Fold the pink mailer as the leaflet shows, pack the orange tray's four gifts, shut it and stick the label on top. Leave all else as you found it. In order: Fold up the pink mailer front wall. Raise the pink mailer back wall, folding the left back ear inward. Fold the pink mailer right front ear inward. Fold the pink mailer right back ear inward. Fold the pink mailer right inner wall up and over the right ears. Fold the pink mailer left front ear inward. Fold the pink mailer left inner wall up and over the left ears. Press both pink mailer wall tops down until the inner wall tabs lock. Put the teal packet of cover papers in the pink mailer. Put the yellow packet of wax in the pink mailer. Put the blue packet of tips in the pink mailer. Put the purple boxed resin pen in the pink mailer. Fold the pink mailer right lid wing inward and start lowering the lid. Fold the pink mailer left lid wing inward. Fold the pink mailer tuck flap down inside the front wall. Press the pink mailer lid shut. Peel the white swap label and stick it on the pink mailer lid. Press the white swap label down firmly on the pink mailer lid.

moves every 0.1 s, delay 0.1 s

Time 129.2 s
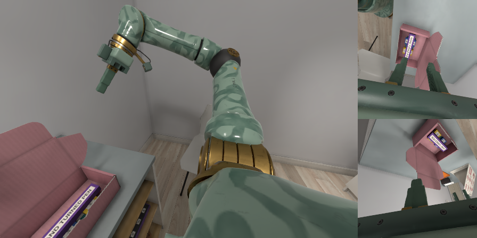C530 R438532340449576461561500421000e534515354 L409538258505597524402500521041e414517181 E427531

B493480483
B495485486
B496490490
B498494495
hold
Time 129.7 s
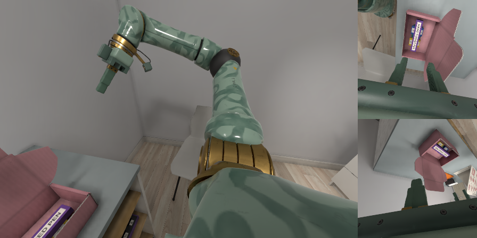C530 R438532340449577461561500421000e534515354 L409538258505597524402500521041e414517181 E427531

hold
hold
hold
hold
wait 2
E504501
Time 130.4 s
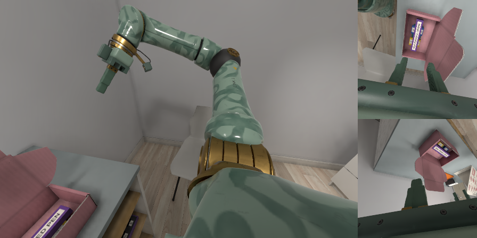C530 R438532340449577461561500421000e534515355 L409538258505597524402500521041e415517181 E427531

E521504
E549509
E582515
E612520
E635524
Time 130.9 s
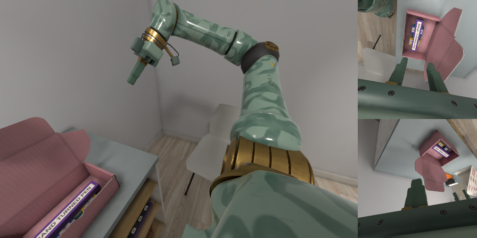C533 R474531353440577478534500406000e570514338 L422537284512597521413500550041e404516209 E445534

E648527
E651527
E644526
E627523
E600518
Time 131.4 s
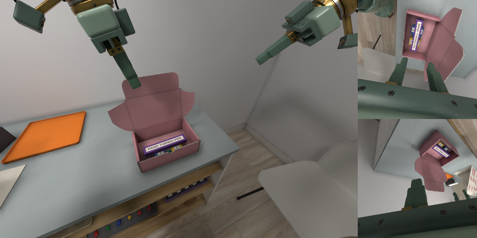C542 R570528334442577527457500410000e627511256 L484534323523597506474500597041e418513283 E490542

E567512
hold
hold
hold
hold
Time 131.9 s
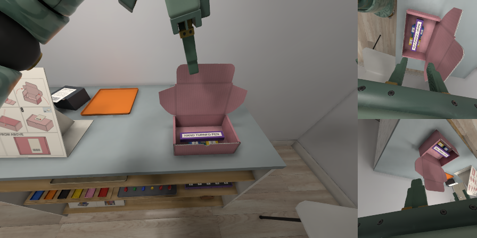C544 R592527315450577540437500422000e630510225 L506533324524597501497500600041e433512300 E503544

hold
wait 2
R489511513499492499500 L501496517
R478522528499484498500 L501493536
R474528535499482498500 L500499544
R474527534499482499500 L499505539
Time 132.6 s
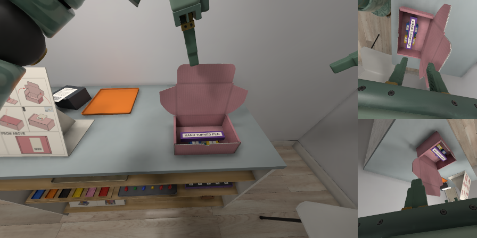C544 R585535325446579529453500412000e625504238 L507532336524597500498501600041e439509299 E503544

R474526532500481500500 L499503522
R474526532500481501500 L499500507
R474527532500482502500 L499500501501499500500
R475527533501482502500 L500500500
R475527533501482503500
